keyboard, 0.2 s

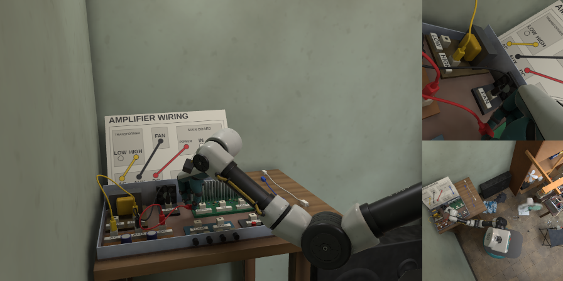R -65 385 906, -2 99 12, -73 -10 67, 1, tips 15 35 124, 16 58 126, 7 45 62, -10 42 56, -22 41 51. Base. Camera 440, -1 22 98, 100 2 0

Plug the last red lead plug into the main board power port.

> d9 r7 w14 k5 e7 j8 x1
